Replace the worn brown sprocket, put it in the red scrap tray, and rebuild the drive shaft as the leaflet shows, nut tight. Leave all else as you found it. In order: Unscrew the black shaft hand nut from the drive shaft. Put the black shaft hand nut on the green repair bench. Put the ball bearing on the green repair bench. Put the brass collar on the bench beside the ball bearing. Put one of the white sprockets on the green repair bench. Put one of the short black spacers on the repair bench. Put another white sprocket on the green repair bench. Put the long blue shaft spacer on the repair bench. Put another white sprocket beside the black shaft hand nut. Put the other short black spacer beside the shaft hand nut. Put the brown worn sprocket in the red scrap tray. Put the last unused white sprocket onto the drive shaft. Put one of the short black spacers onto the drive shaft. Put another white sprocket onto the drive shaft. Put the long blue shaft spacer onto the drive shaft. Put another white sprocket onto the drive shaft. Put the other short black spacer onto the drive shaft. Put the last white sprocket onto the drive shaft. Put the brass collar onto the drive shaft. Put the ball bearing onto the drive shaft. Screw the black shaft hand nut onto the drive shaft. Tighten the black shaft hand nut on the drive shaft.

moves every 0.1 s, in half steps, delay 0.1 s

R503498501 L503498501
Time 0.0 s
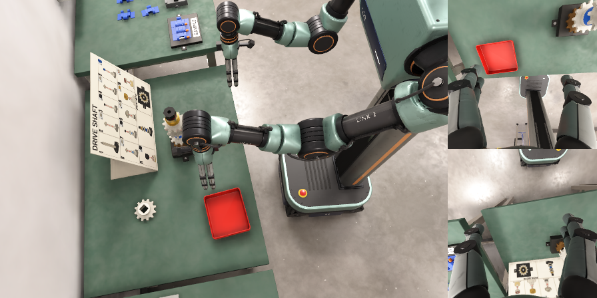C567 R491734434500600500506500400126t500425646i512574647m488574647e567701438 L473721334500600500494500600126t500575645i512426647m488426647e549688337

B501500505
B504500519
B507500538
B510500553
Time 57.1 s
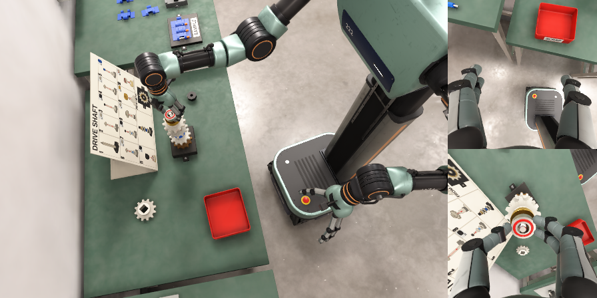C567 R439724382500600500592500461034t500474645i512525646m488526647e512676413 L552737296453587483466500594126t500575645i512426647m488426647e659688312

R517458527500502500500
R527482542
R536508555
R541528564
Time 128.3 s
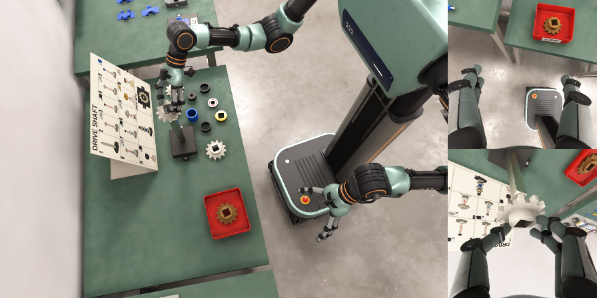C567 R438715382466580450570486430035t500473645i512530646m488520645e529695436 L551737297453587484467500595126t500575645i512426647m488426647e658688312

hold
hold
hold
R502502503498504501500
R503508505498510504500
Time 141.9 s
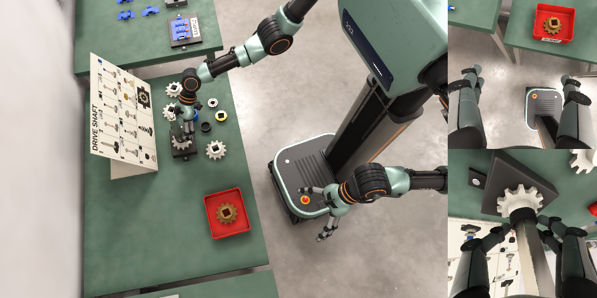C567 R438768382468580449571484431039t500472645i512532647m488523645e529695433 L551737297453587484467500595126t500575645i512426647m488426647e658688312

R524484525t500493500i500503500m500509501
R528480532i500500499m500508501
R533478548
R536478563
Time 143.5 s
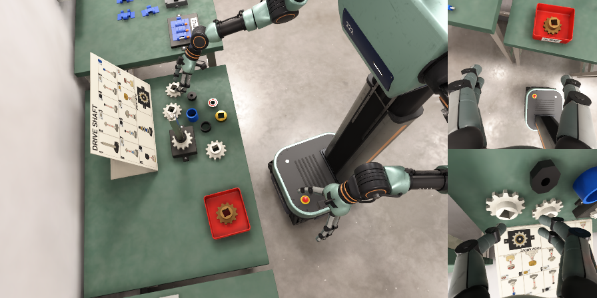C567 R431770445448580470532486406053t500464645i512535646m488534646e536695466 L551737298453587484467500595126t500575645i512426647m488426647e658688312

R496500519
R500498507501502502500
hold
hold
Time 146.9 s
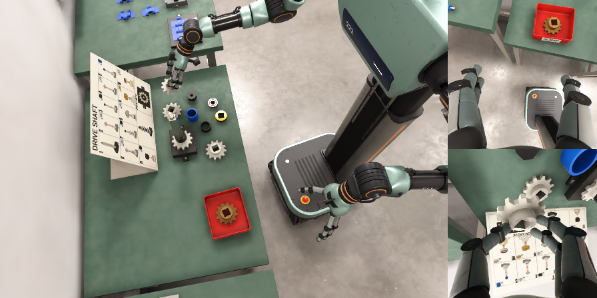C567 R428754435449580468536486408035t500473645i512530647m488521645e535695465 L551737298453587484467500595126t500575645i512426647m488426647e658688312

R516414418498478501500
R516416421498478501500
R516416421500480500500
R516414418500480500500
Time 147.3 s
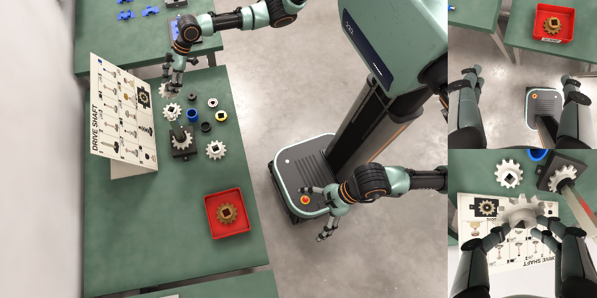C567 R431737418454580461549487414035t500473645i512530647m488521645e535696461 L551737298453587484467500595126t500575645i512426647m488426647e658688312

R516416418499480498500
R518424417499478498500
R517430413500478500500
R518452414500480500500
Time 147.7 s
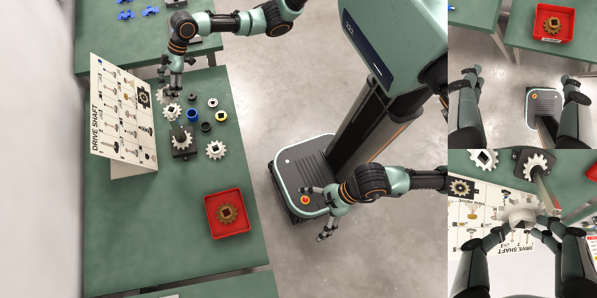C567 R434720401460580455561486422035t500473645i512530647m488521645e530696451 L551737298453587484467500595126t500575645i512426647m488426647e658688312

R516478421500484500500
R514496436500488500500
R511502457498492501500
R506502480497496499500
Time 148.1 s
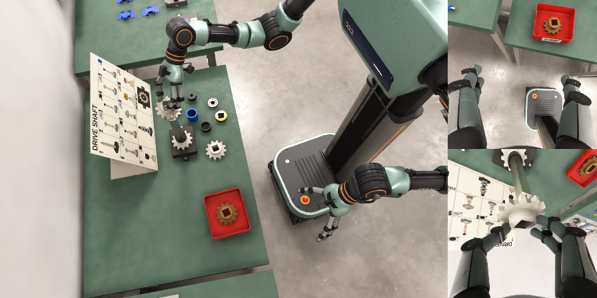C567 R438714384466580451570487430035t500473645i512530647m488521645e528695437 L551737297453587484467500595126t500575645i512426647m488426647e658688312

R504500495
R503498501500498500500
hold
hold
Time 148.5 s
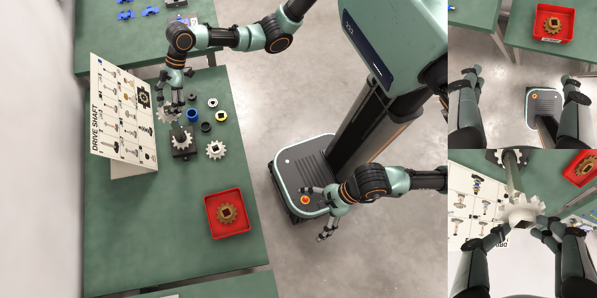C567 R438715381467580450572486432035t500473645i512530647m488521645e529695435 L551737298453587484467500595126t500575645i512426647m488426647e658688312

R499506503499502498500
R499516506498502497500
R499526506
R500532504
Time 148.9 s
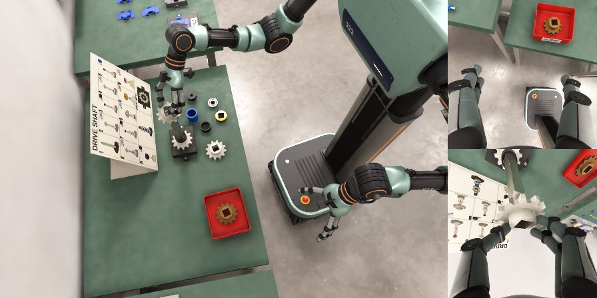C567 R438717382468580449571485431035t500473645i512530647m488521645e528695435 L551737297453587484467500595126t500575645i512426647m488426647e658688312

R503532501
R503528501
R503520501
R503518501
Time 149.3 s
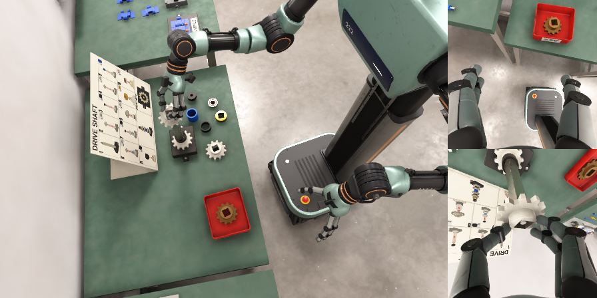C567 R438724382468580449571485431035t500473645i512530647m488521645e530696436 L551737298453587484467500595126t500575645i512426647m488426647e658688312

R501524502
R502538503
R501556502
R502572499
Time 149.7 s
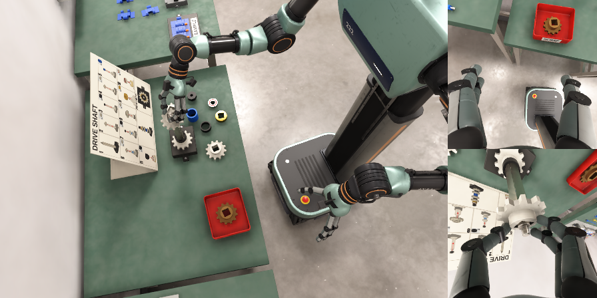C567 R438730382468580449571485431035t500473645i512530647m488521645e531697436 L551737297453587484467500595126t500575645i512426647m488426647e658688312

R500580500
R500582500
R501582502
R501576502
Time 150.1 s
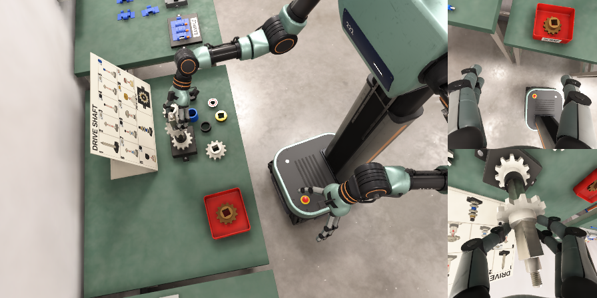C567 R438746382468580449571484431035t500473645i512530647m488521645e532697435 L551737298453587484467500595126t500575645i512426647m488426647e658688312

R500558500
R500542500
R503526501
R503516501
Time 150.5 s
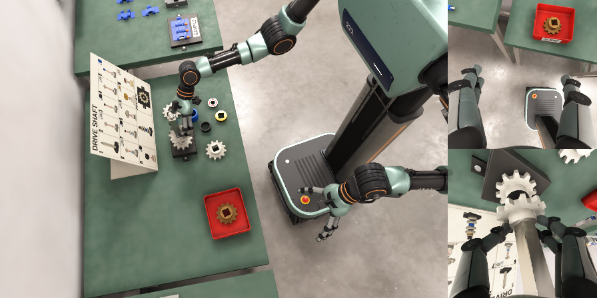C567 R438760382468580449571484431035t500473645i512530647m488521645e531697434 L551737298453587484467500595126t500575645i512426647m488426647e658688312

R500508500
R500502500
hold
hold
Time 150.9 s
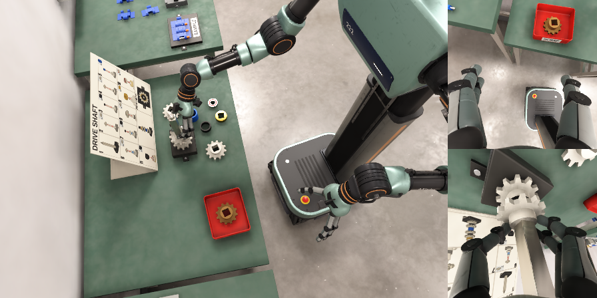C567 R438762382468580449571485431035t500473645i512530647m488521645e531696434 L551737298453587484467500595126t500575645i512426647m488426647e658688312

Rt500505499i500491498
R500496500t500502500i500497500
R501494502t500499500i500501500m500501500
R501494502t500498500i500502500m500502500
R506490506t500497500i500503500m500504500
R515488512t500496500i500504500m500505500
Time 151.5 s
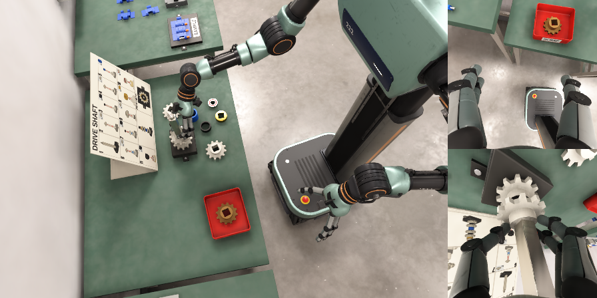C567 R438761382468580449571485431038t500472646i512532647m488521645e531696434 L551737297453587484467500595126t500575645i512426647m488426647e658688312

R520486520t500493500i500505500m500511501
R524484525i500502500m500510501
R528480536m500509501
R536482548
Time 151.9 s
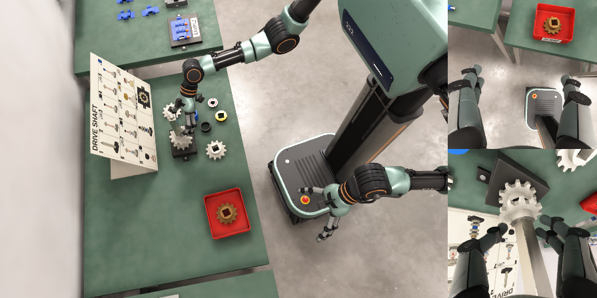C567 R441759385468580449571485431051t500466645i512536647m488531646e535699437 L551737297453587484467500595126t500575645i512426647m488426647e658688312

R537490562i500499499
R534504571m500501500
R523524576499500503500
R513540580
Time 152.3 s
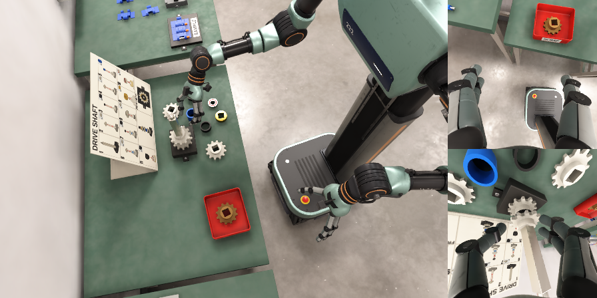C567 R448757397468580449571485431054t500464645i512535647m488535647e543702448 L551737298453587484467500595126t500575645i512426647m488426647e658688312

R507542569
R505538559
R503526541501500502500
R502516529
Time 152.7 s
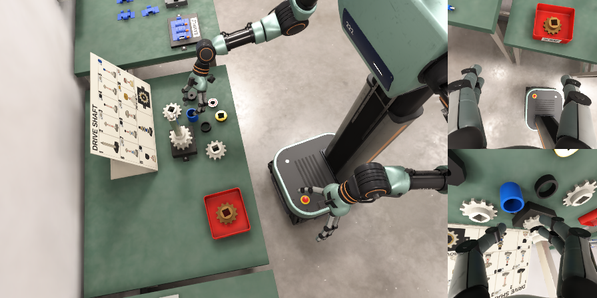C567 R450766412467579449571485431054t500464645i512535646m488535647e545701458 L551737298453587484467500595126t500575645i512426647m488426647e658688312

R503506515
hold
hold
hold
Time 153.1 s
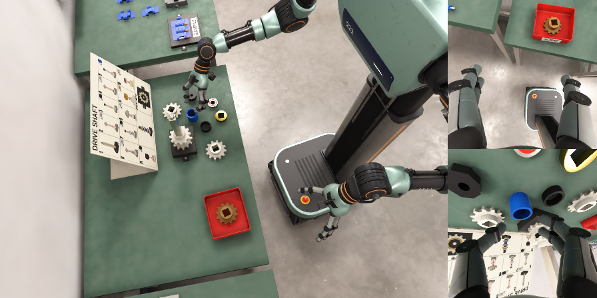C567 R450768416467580450571486431054t500464645i512535646m488535647e544700460 L551737298453587484467500595126t500575645i512426647m488426647e658688312

hold
R496512491
R492526484t500504500i500496500m500496500
R488532482t500511500i500489500m500489500
R489530483t500504500i500498500m500497500
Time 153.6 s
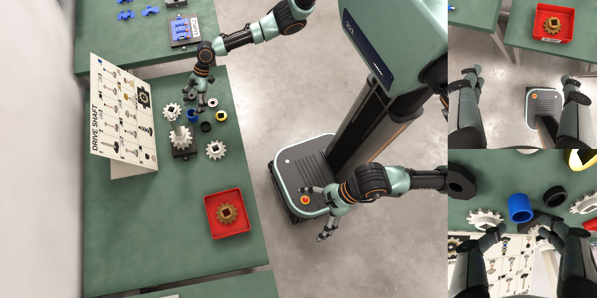C567 R448772414467580449571486431051t500466646i512534646m488534647e543700458 L551737298453587484467500595126t500575645i512426647m488426647e658688312

R493522490t500502500i500498500m500498500
R500516496t500504500i500496500m500496500
R503508501i500495500
Rt500502500m500495500
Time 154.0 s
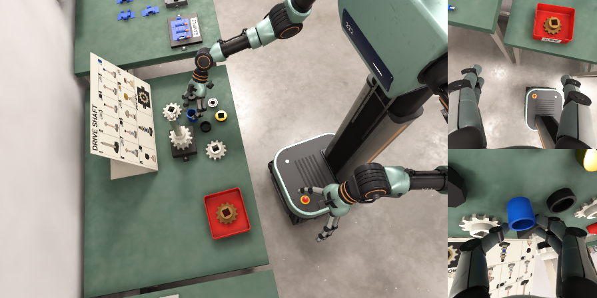C567 R447777412467580449571486431040t500471646i512529646m488528647e539700453 L551737298453587484467500595126t500575645i512426647m488426647e658688312

Rt500502499i500498499m500500499
R503500501502498499500t500506498i500495499m500498499
Rt500509497i500493498m500496498
R500498500500500500500m500496499
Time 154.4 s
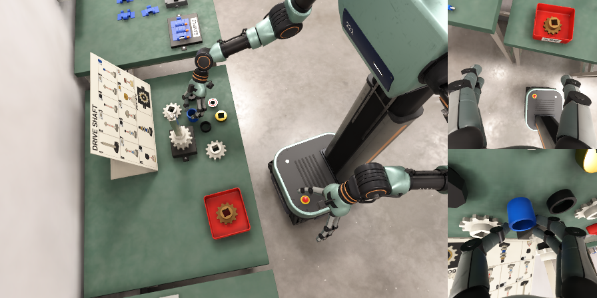C567 R447777412467580450572486432038t500472645i512529646m488525646e539700453 L551737298453587484467500595126t500575645i512426647m488426647e658688312

R501496502t500508498i500491498m500496499
R501480502m500498500
R502460499
R500434496i500490498
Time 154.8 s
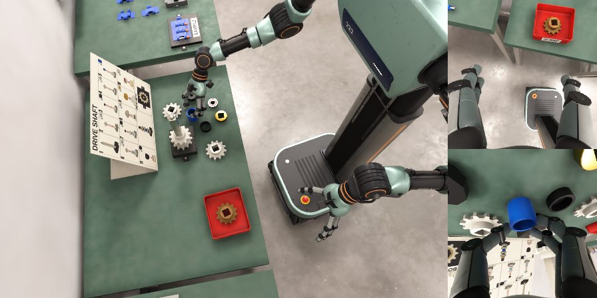C567 R447774412467580450571486431034t500474645i512530646m488521645e539700454 L551737298453587484467500595126t500575645i512426647m488426647e658688312

R499412491
R496398483
R494396476
R492394469
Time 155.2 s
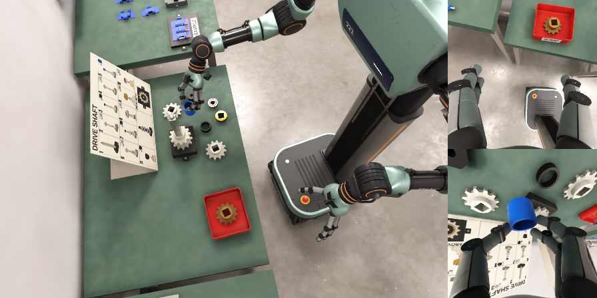C567 R446756409467580450571487431034t500474645i512530646m488520645e542700457 L551737298453587484467500595126t500575645i512426647m488426647e658688312

R492392465
R492396465
R492394465
R492392465
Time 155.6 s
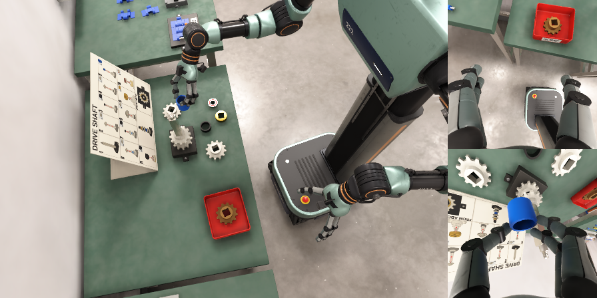C567 R444735402467580450571487431034t500474645i512530646m488520645e539699456 L551737298453587484467500595126t500575645i512426647m488426647e658688312

R492396465
R488408460
R487428451
R485456443
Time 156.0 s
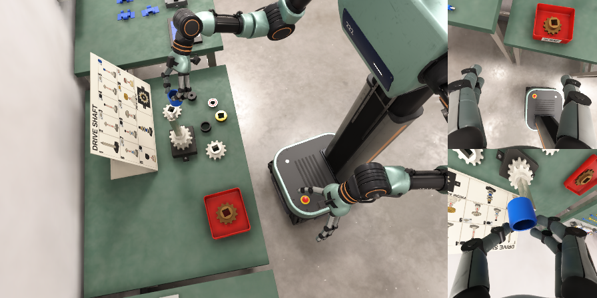C567 R442715394467580450571486431034t500474645i512530646m488520645e532697450 L551737298453587484467500595126t500575645i512426647m488426647e658688312

R485482440
R487498451
R493502467
R497502485
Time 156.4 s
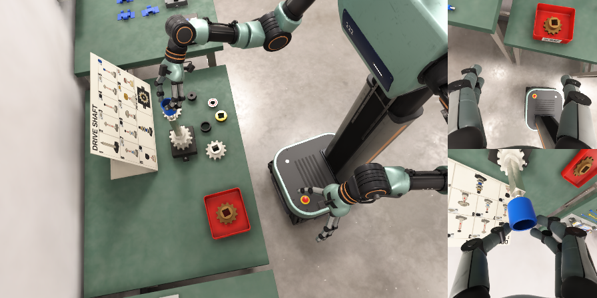C567 R439711383467580450571486431034t500474645i512530646m488520645e528695437 L551737297453587484467500595126t500575645i512426647m488426647e658688312

R501498497
hold
hold
R498506501497500499500
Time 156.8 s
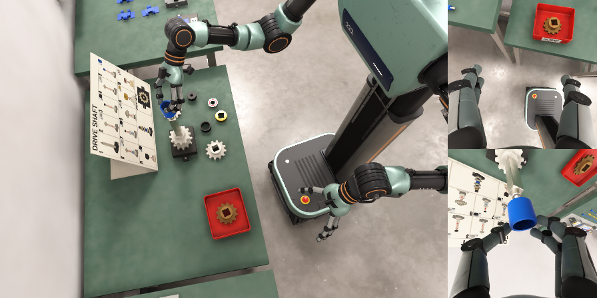C567 R438711382467580450571486431034t500474645i512530646m488520645e528694435 L551737298453587484467500595126t500575645i512426647m488426647e658688312

R497518502496500498500
R498528504498500497500
R500534504
R502534503
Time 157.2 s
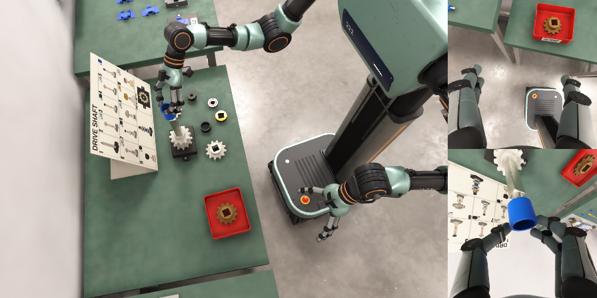C567 R438716382469580449571484432034t500474645i512530646m488520645e527695436 L551737297453587484467500595126t500575645i512426647m488426647e658688312

R504530502
R503522501
R503518501
R503528501
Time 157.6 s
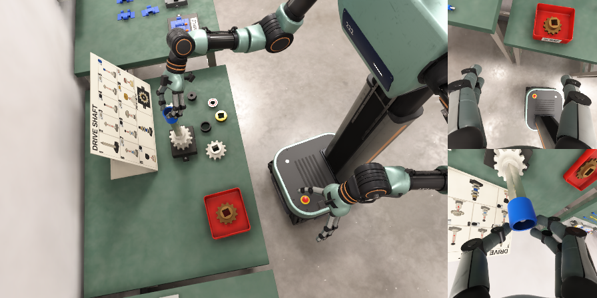C567 R438722382469580448571484432034t500474645i512530646m488520645e529696436 L551737297453587484467500595126t500575645i512426647m488426647e658688312

R503544501
R501562502
R503580501
R502586499
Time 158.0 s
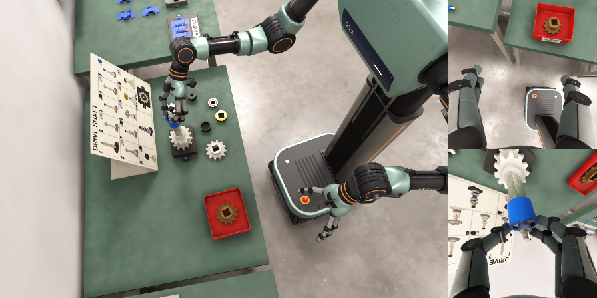C567 R438733382469580448571484432034t500474645i512530646m488520645e531697436 L551737298453587484467500595126t500575645i512426647m488426647e658688312

R502580499
R500564500
R500546500
R500530500
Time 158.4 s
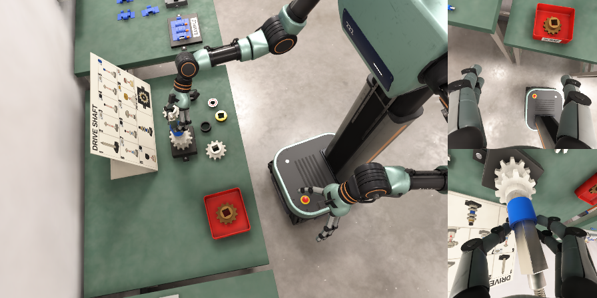C567 R438749382469580448571484432034t500474645i512530646m488520645e532697435 L551737298453587484467500595126t500575645i512426647m488426647e658688312

R503518501
hold
hold
hold
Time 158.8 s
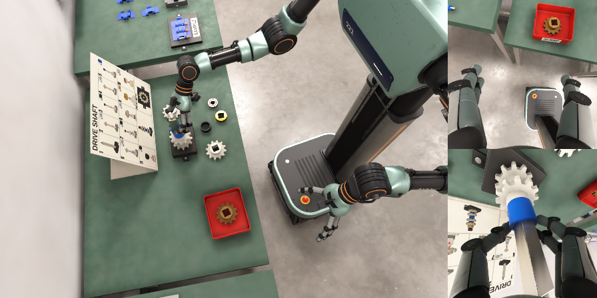C567 R438752382469580448571484432034t500474645i512530646m488520645e532697435 L551737298453587484467500595126t500575645i512426647m488426647e658688312

Rt500503500i500494499
R500496500t500501500i500499500
Rt500499500i500502500m500502500
R503494501t500497500i500503500m500503500
R509490506t500496500i500504500m500505500
R514488515t500493500i500506500m500511501
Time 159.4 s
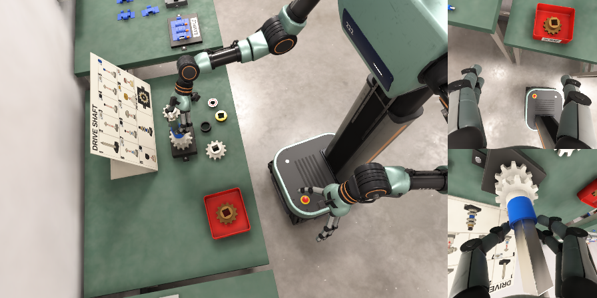C567 R438751382469580448571484432039t500471645i512532647m488522645e532697435 L551737297453587484467500595126t500575645i512426647m488426647e658688312

R521484525t500494500i500504500m500511501
R527482530t500495500i500501500m500509501
R535480539
R542482547
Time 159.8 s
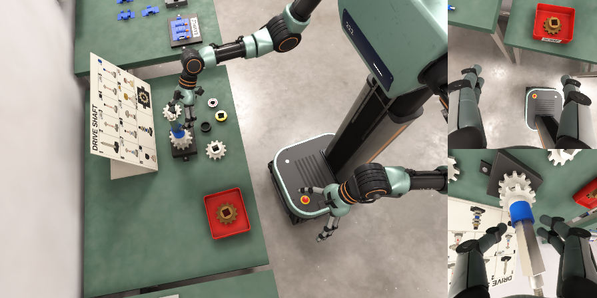C567 R442748387468580449571484432052t500465645i512536647m488533646e536699439 L551737297453587484467500595126t500575645i512426647m488426647e658688312

R548496533500494500500m500502500
R554516513500490500500
R558540484498486501500
R566560462501482502500
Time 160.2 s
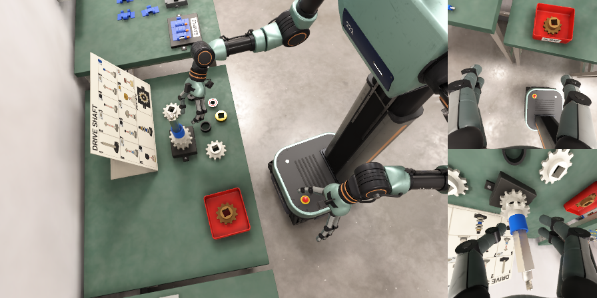C567 R452749392471580447574484435054t500464645i512535647m488535646e544702447 L551737298453587484467500595126t500575645i512426647m488426647e658688312

R570570450501478502500
R568568451501478502500
R562560460501482502500
R554550465501486502500
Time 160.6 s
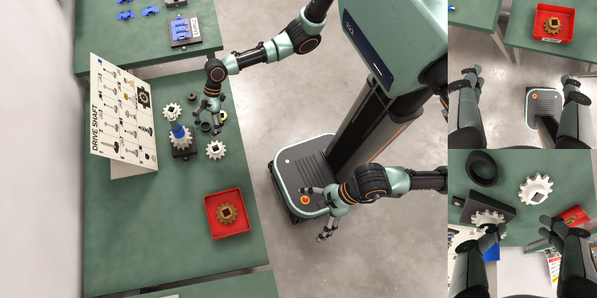C567 R466764382478580444583486446054t500464645i512535647m488535646e553705441 L551737297453587484467500595126t500575645i512426647m488426647e658688312

R539538475501488502500
R525524484500492500500
R513510494
hold
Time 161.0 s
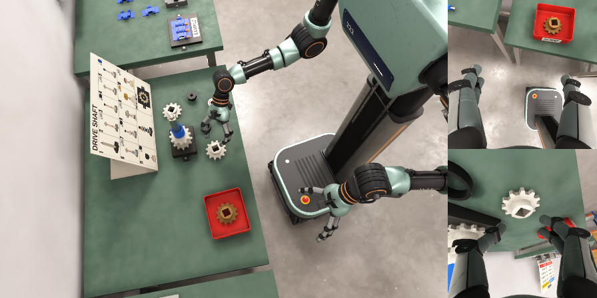C567 R474771378481580443587486452054t500464645i512535647m488535646e557706437 L551737297453587484467500595126t500575645i512426647m488426647e658688312

hold
hold
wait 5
R497512492
R494528483t500504500i500496500m500496500
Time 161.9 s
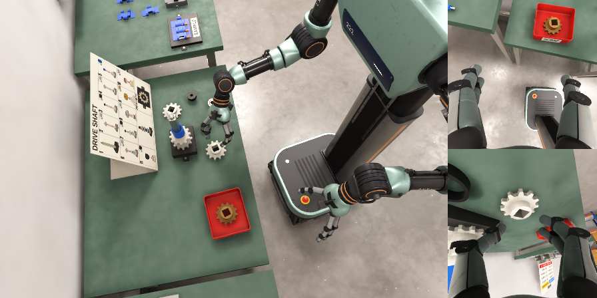C567 R474771377482580443587486452054t500464645i512535647m488535646e558706437 L551737297453587484467500595126t500575645i512426647m488426647e658688312

R493532478500502500500t500510500i500489500m500489500
R492530481t500503500i500497500m500498500
R498524489t500502500i500498500m500498500
R500518496t500504500i500495500m500496500
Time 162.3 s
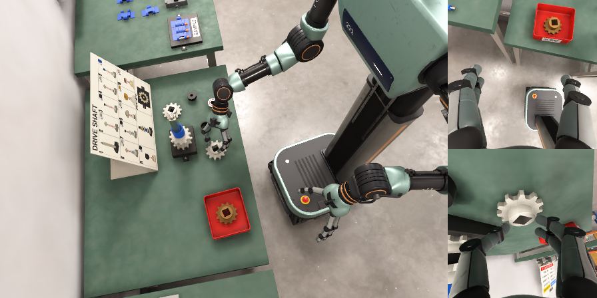C567 R472778373481580443587486452042t500470645i512529647m488529646e554705433 L551737297453587484467500595126t500575645i512426647m488426647e658688312

Ri500495500m500496500
R501500502t500499500i500499500m500496500
Rt500501499i500498499m500501500
Rt500505499i500495499m500498500
Rt500510498i500492498m500496499
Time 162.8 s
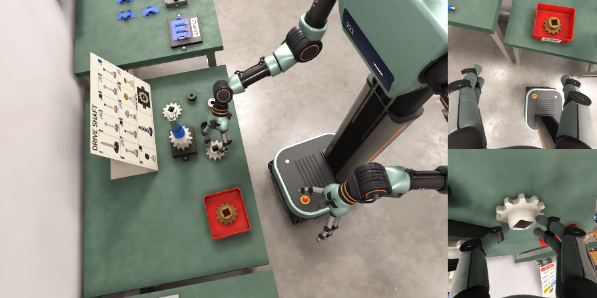C567 R472780373481580443586486452041t500470645i512530647m488527646e553704432 L551737297453587484467500595126t500575645i512426647m488426647e658688312

Rt500510498i500492498m500495499
R501496502i500491498m500496499
R501480502i500490498m500497499
R501458502i500489498
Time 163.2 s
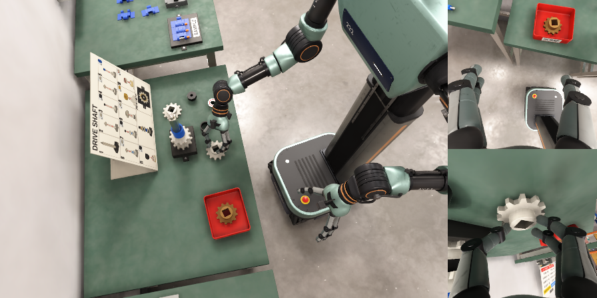C567 R472780373481580443586486452036t500473645i512530647m488522645e553704432 L551737297453587484467500595126t500575645i512426647m488426647e658688312

R498426501498502501500t500508498
R494402502
R484390505500506500500
R477388508500510500500
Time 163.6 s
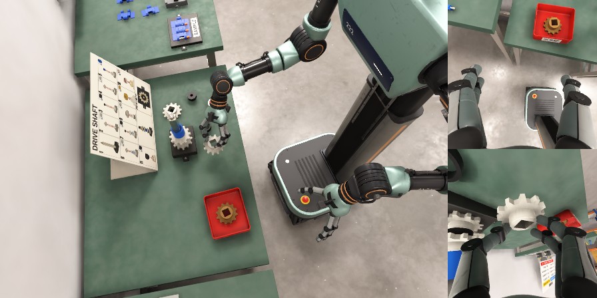C567 R471763373480580443586486451035t500473645i512530647m488521645e556705433 L551737297453587484467500595126t500575645i512426647m488426647e658688312

R472388508500510500500
R470386510500510500500
R470388510500510500500
R468384509498512501500
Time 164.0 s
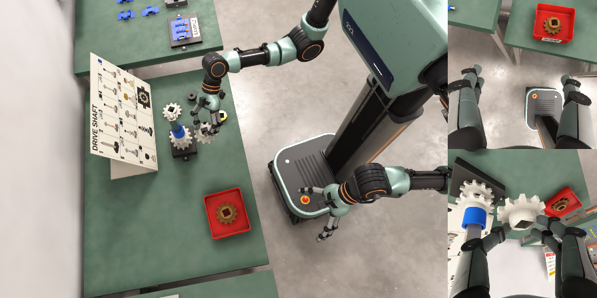C567 R465740375475580445582487444035t500473645i512530647m488521645e554705433 L551737297453587484467500595126t500575645i512426647m488426647e658688312

R470392510500512500500
R465396513500510500500
R450418515500510500500
R436446520500510500500
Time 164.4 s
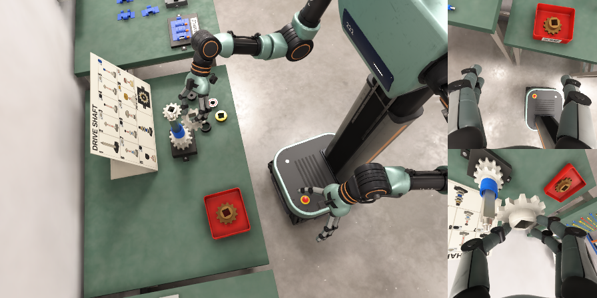C567 R457718377471580447577487437035t500473645i512530647m488521645e545702432 L551737297453587484467500595126t500575645i512426647m488426647e658688312

R428476521500510500500
R429496522498508501500
R444504517498506501500
R465504513500504500500
